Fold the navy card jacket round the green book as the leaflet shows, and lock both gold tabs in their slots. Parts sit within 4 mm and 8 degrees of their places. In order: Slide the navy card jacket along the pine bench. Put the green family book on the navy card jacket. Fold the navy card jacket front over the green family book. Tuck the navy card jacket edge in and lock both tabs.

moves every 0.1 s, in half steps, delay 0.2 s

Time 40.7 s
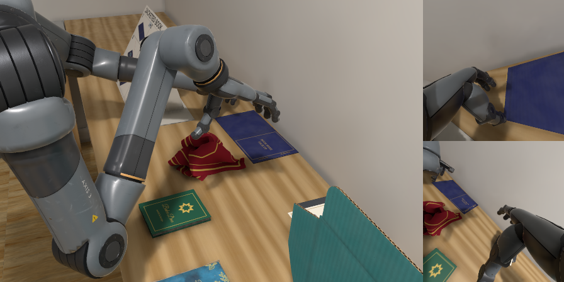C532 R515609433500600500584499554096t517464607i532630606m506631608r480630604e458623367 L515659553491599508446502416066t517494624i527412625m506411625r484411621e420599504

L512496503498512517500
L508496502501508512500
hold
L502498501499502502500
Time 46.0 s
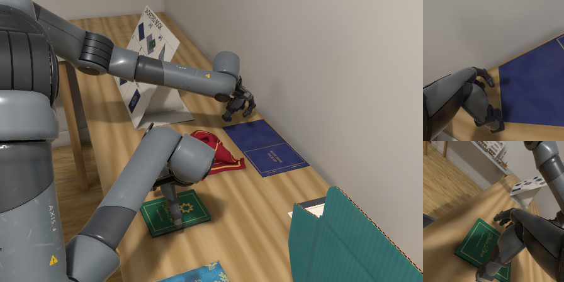C532 R480657431497600503459496591096t517481619i530612620m506613621r481612618e451615332 L524662538477597506435490424033t517487610i527419611m506456575r487459567e432595497

R499506502
R497520505502498501500
R497526505
R499526502
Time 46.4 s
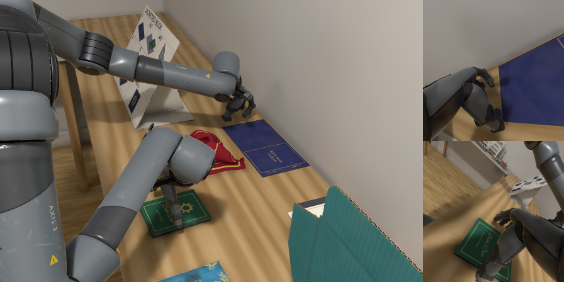C532 R480659432497600504459495591096t517481619i530612620m506613621r481612618e451616332 L524662538477597506435490424033t517487610i527419611m506456575r487459567e432595497

R500524500
R500522500
R499518497
R503508493
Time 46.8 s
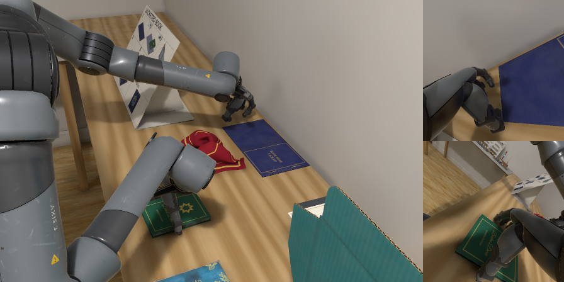C532 R480664432497600504458495591096t517481619i530612620m506613621r481612618e451616332 L524662538477597506435490424033t517487610i527419611m506456575r487459567e432595497

R504508487t500501500
R507508486e492498494
R506508487
Ri500499500
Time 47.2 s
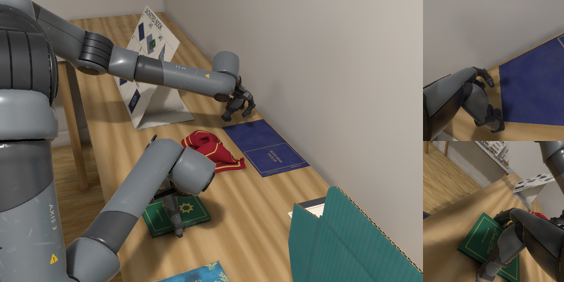C532 R481665431498600503458496591096t516481619i530612620m506613621r481612618e451616332 L524662538477597506435490424033t517487610i527419611m506456575r487459567e432595497

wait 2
Rt501500500
Rt500504503m500495503r501494503
R503506495
R503506493t500505503m500495502r500498501
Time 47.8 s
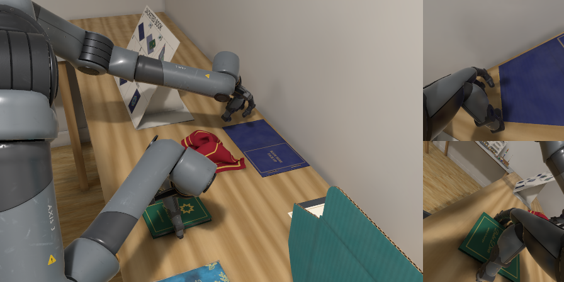C532 R481665430498600503458496591096t517481618i530612620m506613621r481612618e451616332 L524662538477597506435490424033t517487610i527419611m506456575r487459567e432595497

R504506491t500508503m500493501r500502499
Rt500503501m500494501
R503506495t500506502i500498501m500498500r500499500
Rt500515504i500493503m500495501r500497501
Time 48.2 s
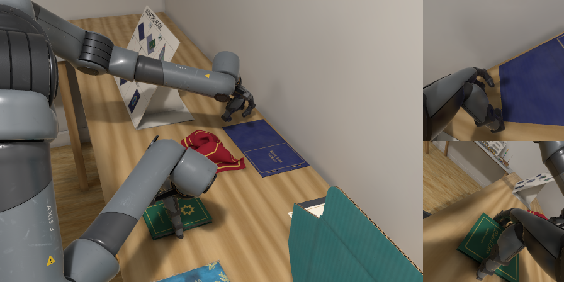C532 R481664430498600503458496591096t517485621i530612620m506609624r482610620e451615331 L524662538477597506435490424033t517487610i527419611m506456575r487459567e432595497

Rt500525505i499488504m500492501r500497501
Rt500527505i499488504m500490502r500496501
R500508496
Ri500489503
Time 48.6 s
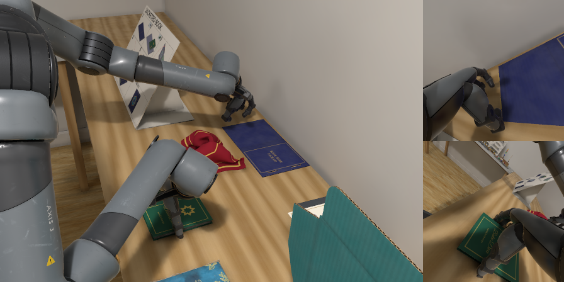C532 R482664429498600503459496591096t517487622i529609621m506609624r482609620e451615331 L524662538477597506435490424033t517487610i527419611m506456575r487459567e432595497

R501508498i500489503
R501500498i500489503
R501488498
R500480500502500501500
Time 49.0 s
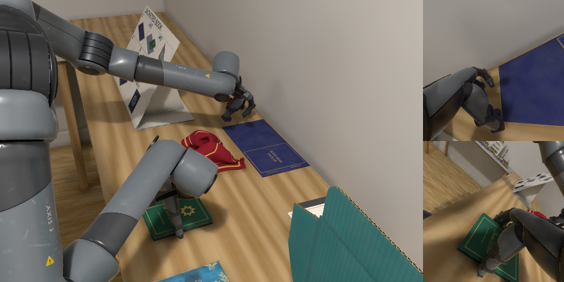C532 R482664429498600503459496591096t516488622i529609622m506608624r482609620e451615331 L524662538477597506435490424033t517487610i527419611m506456575r487459567e432595497

R500476500 L499500502
R500480500 L500498500
R500488500
R500494500
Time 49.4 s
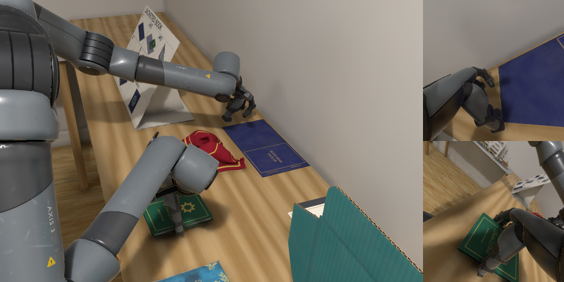C532 R482661429497600503459496591096t516488622i529609621m506609624r482609620e451615330 L524662538477597506435490424033t517487610i527419611m506456575r487459567e432595497

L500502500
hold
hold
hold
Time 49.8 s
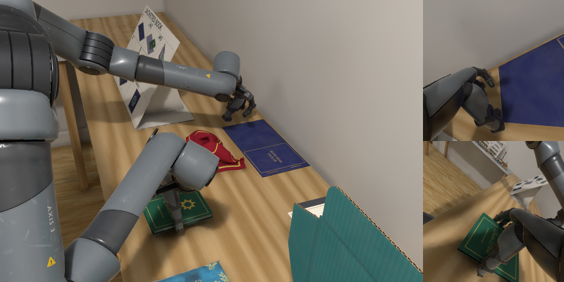C532 R482659429497600504459495591096t516488622i529609621m506609624r482609620e451615330 L524662538477597506435490424033t517487610i527419611m506456575r487459567e432595497

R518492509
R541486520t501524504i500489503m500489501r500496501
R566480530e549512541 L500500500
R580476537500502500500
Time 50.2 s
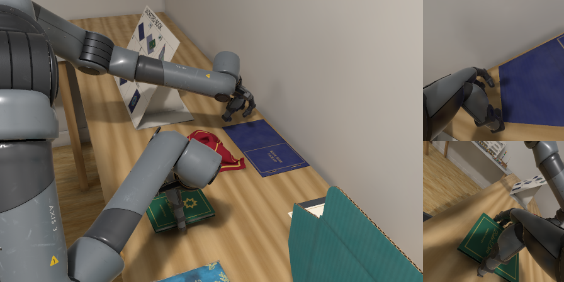C532 R484658430497600504459496591096t516488622i529609621m506609624r482609620e452615331 L524662538477597506435490424033t517487610i527419611m506456575r487459567e432595497

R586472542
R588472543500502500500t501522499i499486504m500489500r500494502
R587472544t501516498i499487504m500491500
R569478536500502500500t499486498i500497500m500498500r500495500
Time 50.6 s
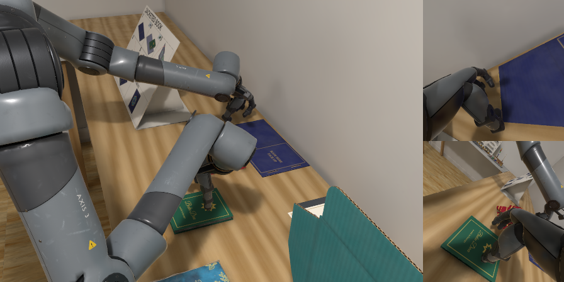C532 R502653438497600503459496591071t517511626i528598624m506598625r482605621e465617340 L524662538477597506435490424033t517487610i527419611m506456575r487459567e432595497

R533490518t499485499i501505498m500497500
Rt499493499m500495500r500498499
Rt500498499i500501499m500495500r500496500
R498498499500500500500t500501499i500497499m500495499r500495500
